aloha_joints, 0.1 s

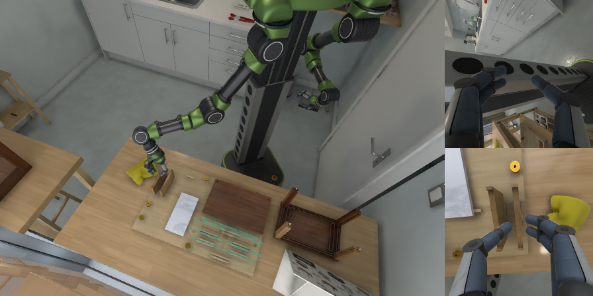R joints 89 29 59 37 -109 40, 176 -758 949, 20 -16 -97, -64 -77 0, 22, tips 0 -20 145, 12 19 147, -12 19 147. L joints -8 -52 136 0 -106 -150, -13 187 1022, -84 -21 -50, 42 33 -84, 41, tips 0 30 146, 12 -29 146, -12 -29 147. Torso joints 786. Base. Camera 787 -696 2038, -50 24 -83, 34 94 6
[-0.141, -0.904, 2.373, 0.001, -1.852, -2.616, 0.33, 0.000, 0.030, 0.146, 0.012, -0.029, 0.146, -0.012, -0.029, 0.147, 1.560, 0.502, 1.027, 0.647, -1.909, 0.706, 0.17, 0.000, -0.020, 0.145, 0.012, 0.019, 0.147, -0.012, 0.019, 0.147, 0.786, 0.000, 0.000, 0.000]

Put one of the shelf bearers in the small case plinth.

[-0.143, -0.904, 2.373, 0.001, -1.852, -2.615, 0.32, 0.000, 0.030, 0.146, 0.012, -0.029, 0.146, -0.012, -0.028, 0.146, 1.554, 0.530, 0.904, 0.631, -1.829, 0.653, 0.17, 0.000, -0.020, 0.145, 0.012, 0.020, 0.147, -0.012, 0.020, 0.147, 0.786, 0.000, 0.000, 0.000]
